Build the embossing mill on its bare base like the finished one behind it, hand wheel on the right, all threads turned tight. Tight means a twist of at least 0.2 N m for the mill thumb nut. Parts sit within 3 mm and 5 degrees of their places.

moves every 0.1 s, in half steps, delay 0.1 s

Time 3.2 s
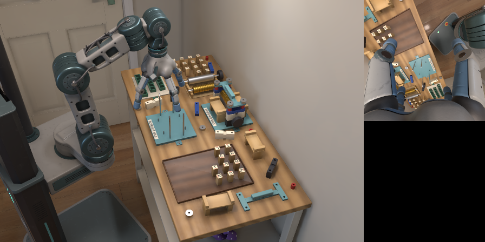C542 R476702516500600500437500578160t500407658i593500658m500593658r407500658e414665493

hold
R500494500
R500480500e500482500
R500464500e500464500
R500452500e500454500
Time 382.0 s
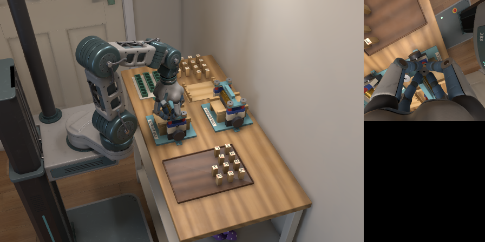C542 R483744538500600500449500586019t500481657i519500656m500519656r480500656e436649492

R500498500500618500500i485500492m500484492
R500498500500618500500
R500498500500618500500
R498498499500616500500
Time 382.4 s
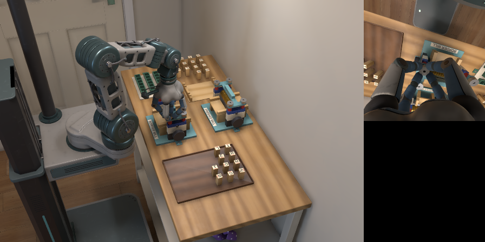C542 R483744538500600500520500598019t500481657i519500656m500519656r481500656e435650492

R498498499500616500500
R500498500502618501500
R500498500502618501500e503498499
R498498499500616500500
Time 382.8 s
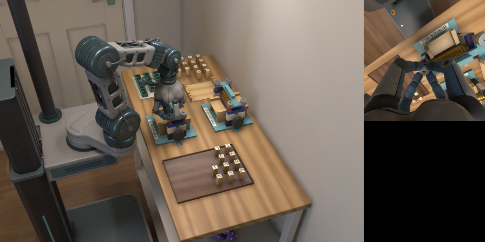C542 R483744538500600500591500541019t500481657i519500656m500519656r481500656e435650493

R498498499500616500500
R500498500500618500500
R498498499500618500500
R498498499500618500500
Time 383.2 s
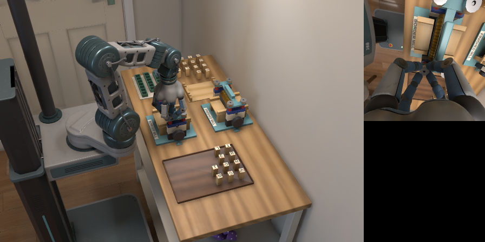C542 R483744538500600500595500470019t500481656i519500656m500520657r481500656e435650493

R498498499500616500500
R498498499500616500500
R498498499500616500500e502498494
R498498499500618500500t500507497i488499494m500488494r511499494
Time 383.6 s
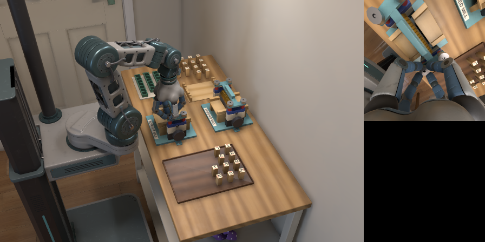C542 R483745538500600500532500405019t500481657i519500656m500519657r481500656e434650493

R498498499501618498500t500503499i496500498m500496498r504500498
R498498499500610500500t500499500i501500500m500501500r499500500
R498498499500570500500t500497500i503500500m500503500r497500500
R501498498500528500500t500496500i503500500m500504500r496500500
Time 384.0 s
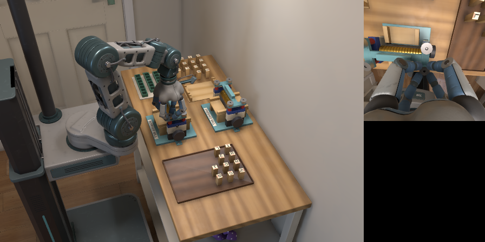C542 R483744538500600500453500412021t500480657i521500657m500520657r480500656e434650493

R500500500
Rt500498500
Rt500498500i502500500m500502500r498500501
Rr498500501
R500498500500492500500i502500501m500502501r498500501
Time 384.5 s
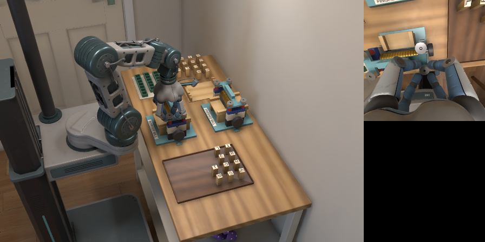C542 R483744538500600500442500418029t500476657i524500657m500524657r477500656e434650493

R500496500500454500500t500499501r498500501
R500494500500412500500
R500494500500388500500t500499500
R500494500500382500500
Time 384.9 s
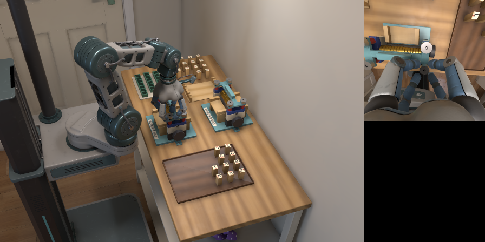C542 R483744538500600500470500405033t500474658i526500658m500526658r474500657e434650493

R500498500500382500500
R500500500500382500500
R502500501500384500500
R502500501500384500500
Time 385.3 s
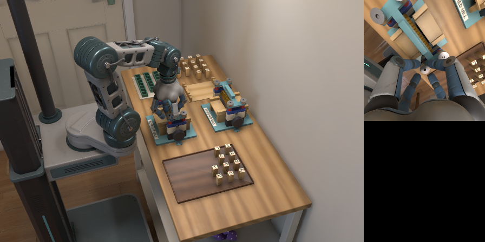C542 R483743538500600500551500414034t500473657i526500658m500526658r474500658e434650492

R500500500500382500500
R500500500500382500500
R500500500500384500500
R500500500500384500500
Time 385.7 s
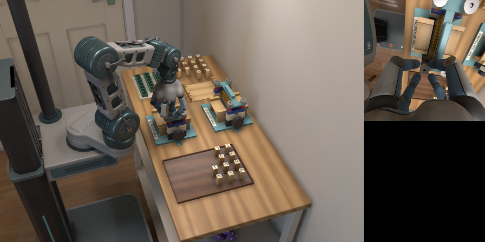C542 R483743538500600500598500481034t500473657i526500658m500526658r474500658e435650492

R500500500500382500500
R500500500498382499500
R500500500498382499500
R500500500500384500500
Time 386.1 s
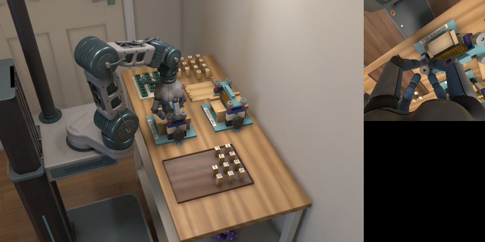C542 R483743538500600500586500551034t500473657i526500658m500526658r474500658e435650492

R500500500500384500500
R500500500500382500500
R500500500500382500500
R500500500500382500500
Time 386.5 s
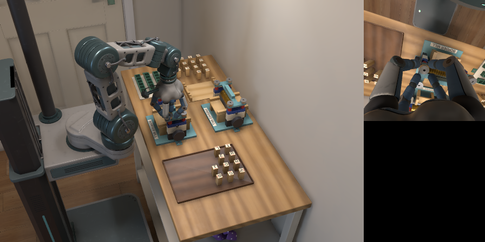C542 R483743538500600500509500600034t500473657i526500658m500526658r474500658e435650492

R500500500498382499500
R500500500498384499500
R500502500500384500500
R500502500500382500500
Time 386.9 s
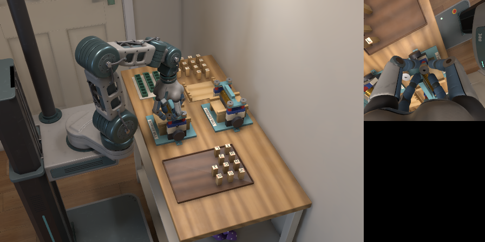C542 R483743538500600500432500573034t500473657i526500658m500526658r474500658e435650492

R500504500500382500500
R500506500500384500500t500505500i495500500m500494500r505500500
R500506500500384500500
R498502499500390500500t500505500i495500500m500494500r505500500
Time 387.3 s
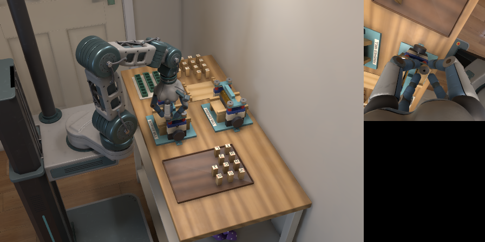C542 R483744538500600500400500499032t500474657i525500658m500525658r475500658e436649492

R498500499500428500500t500502500i496500499m500497499r504500499
Rt500506498i490500496m500491496r509500496
R500500500t500510495i485500493m500486493r515500493
Rm500486493r515500493
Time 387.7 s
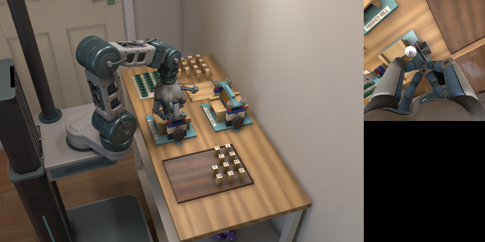C542 R483744538500600500414500449022t500478658i521500657m500520657r479500657e436649492

Rm500488494r513500494
R500498500500524500500
R500498500500568500500t500506497i491500495m500492496r510500495
R500498500500604500500i490500495m500491496
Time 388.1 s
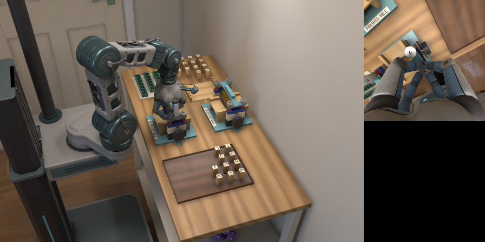C542 R483745538500600500413500450020t500480657i520500657m500519657r480500657e436649492

R500498500501616498500t500507497i488500494m500489495r512500494
R500498500501618498500t500509496i485500493m500486493r515500493
R500498500500618500500t500511495i483500491m500483491r518500491
R500498500500618500500e505498498
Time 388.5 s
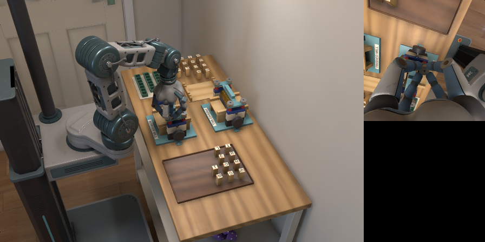C542 R483745538501600500404500529020t500480657i519500657m500519657r480500657e435650492

R500498500500618500500m500484492
R499498497500618500500t500510495r517500491
R500498500499616502500
R498498499500616500500i485500492m500485492r516500491
